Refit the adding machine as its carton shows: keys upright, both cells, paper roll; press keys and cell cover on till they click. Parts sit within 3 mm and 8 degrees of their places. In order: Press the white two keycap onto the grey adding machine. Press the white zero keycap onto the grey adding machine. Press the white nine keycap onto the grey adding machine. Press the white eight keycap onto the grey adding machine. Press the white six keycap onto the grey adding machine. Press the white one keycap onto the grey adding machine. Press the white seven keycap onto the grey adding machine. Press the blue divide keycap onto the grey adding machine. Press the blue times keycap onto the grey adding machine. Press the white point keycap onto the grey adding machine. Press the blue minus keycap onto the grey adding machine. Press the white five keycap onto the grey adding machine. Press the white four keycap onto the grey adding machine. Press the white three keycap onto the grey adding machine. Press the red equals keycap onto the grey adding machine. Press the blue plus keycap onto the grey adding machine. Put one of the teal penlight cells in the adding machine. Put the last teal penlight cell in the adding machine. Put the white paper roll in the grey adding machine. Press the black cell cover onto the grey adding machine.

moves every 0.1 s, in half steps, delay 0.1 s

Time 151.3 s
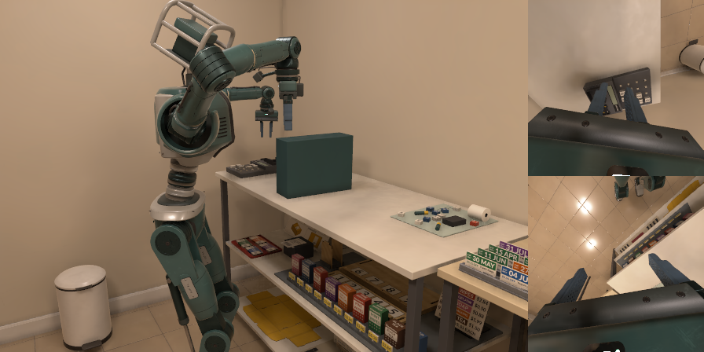C514 R517543570499600500501500600110e471500511 L502583794496600507400496500031e433532763

L588448414493526497500
L588448414494526499500
L586452415494526499500
L582454420493526497500
L566464435494526499500
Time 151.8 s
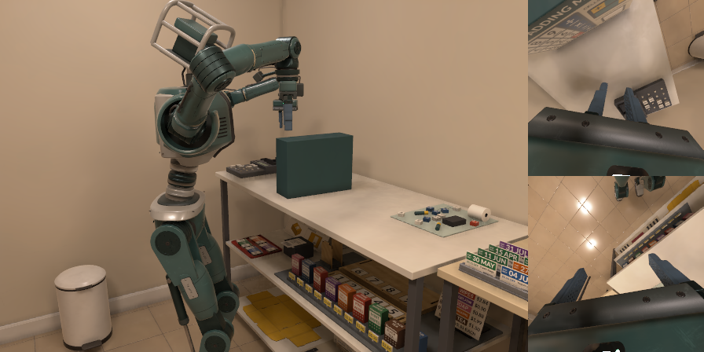C514 R517543570499600500501500600110e471500511 L525570772499600502403498524031e452538764

L547474454497524499500
L526488477499516498500
hold
L500500500
hold
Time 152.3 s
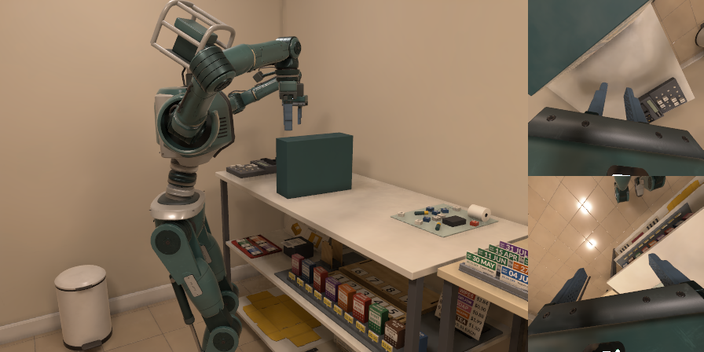C514 R517543570500600500501500600110e471500511 L533565763500600500407500538031e465540762

hold
B505497496
B514492490
B525485482
B534480475
R505502497 B542475469
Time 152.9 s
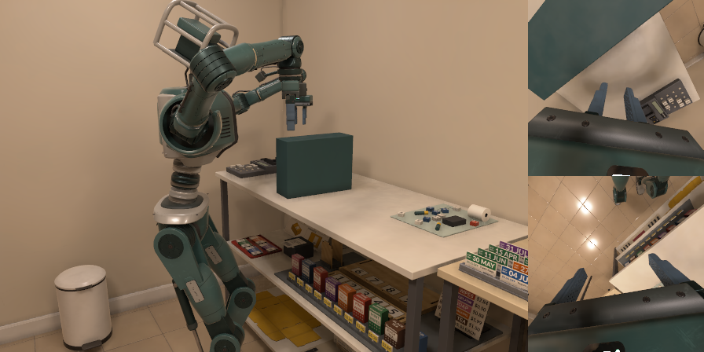C514 R521542563500600500505500600110e475500504 L545565755500600500409500541031e480540755

L502500499 B548471464
B553467461
B556465458
B558464457
B557465457
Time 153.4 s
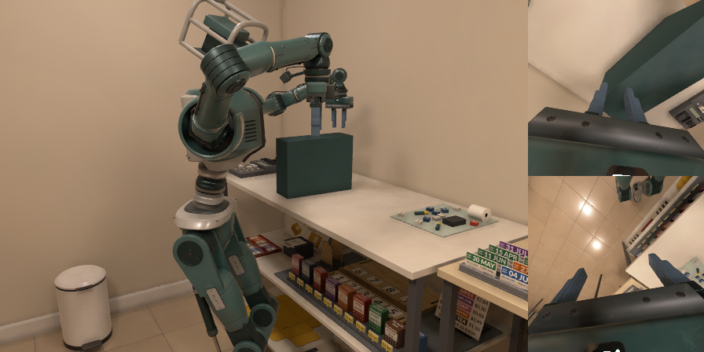C514 R536542537500600500517500599110e482500486 L583565725500600500415500552031e516540734

B554467459
B549470463
B544473467
B537477472
B528483479
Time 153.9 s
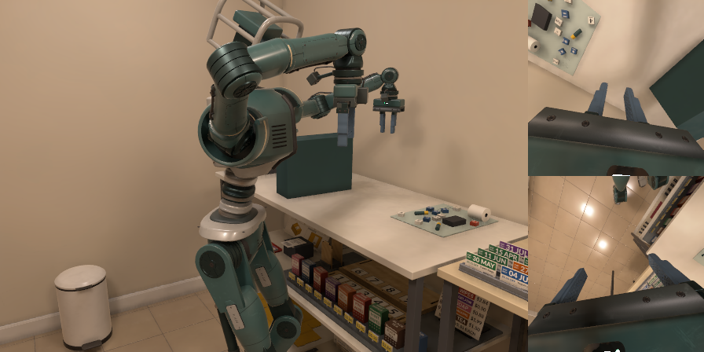C514 R549543504500600501531500595110e487500462 L623565683500600500423500564031e557540703

B518489486
B508495494
hold
hold
hold
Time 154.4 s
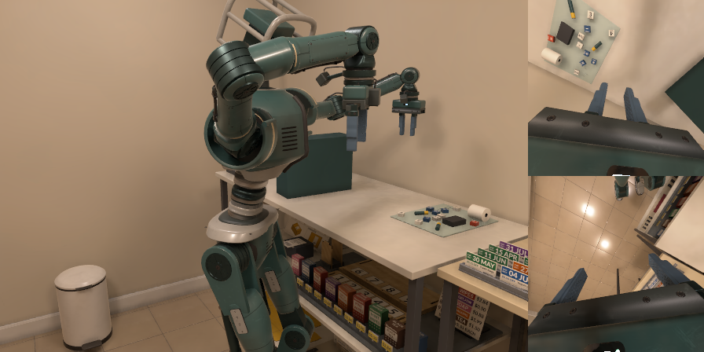C514 R551543493500600500535500594110e488500454 L633565669500600500426500567031e568540692

hold
hold
hold
hold
L518522491501514497500
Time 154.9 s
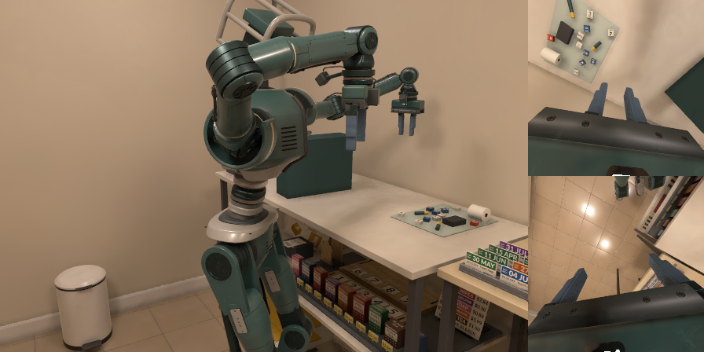C514 R551543493500600500535500594110e488500454 L633565669500600500426500567031e568540692

L539546483500528496500
L556566477501532494500
L563576472500532493500
L566584470501534490500
L565584471501534490500
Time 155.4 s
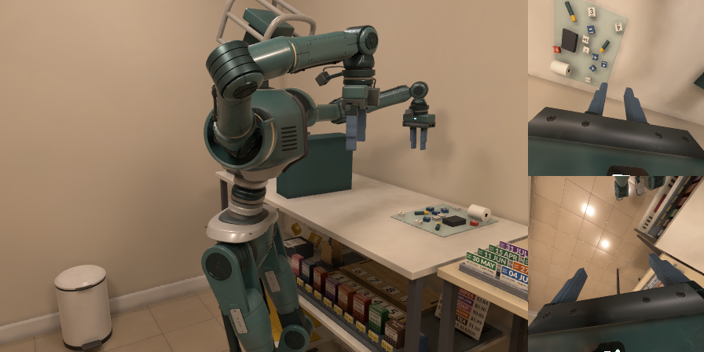C514 R551543493500600500535500594110e488500454 L647582663506600500448503585031e575545686

L563586472502532492500
L563588472504532491500
L560590472504534491500
L555590475504534491500
L550596478505532492500
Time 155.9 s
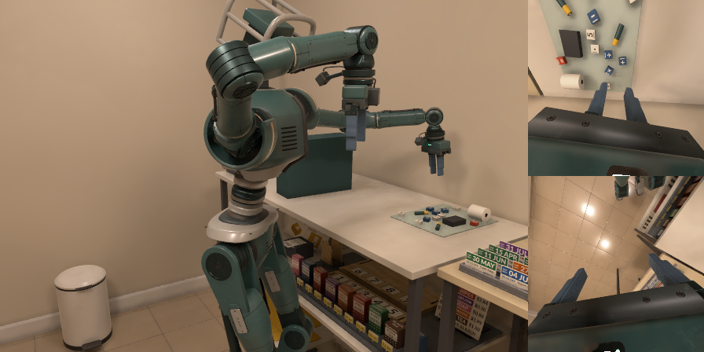C514 R551543493500600500535500594110e488500454 L662603656512599499473504596031e582552677

L543596482505532492500e526528455
L526582488504532495500
L511560495505530497500
L503536498503520498500
L502516499502510499500
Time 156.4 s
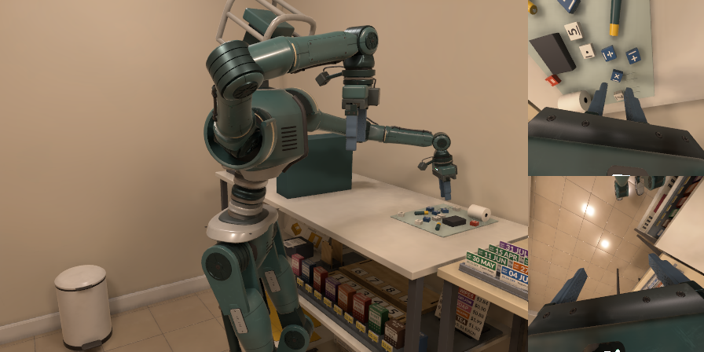C514 R551543493500600500535500594110e488500454 L669624653516599499502500600031e587559667

hold
hold
L500500500
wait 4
L499500503
hold
hold
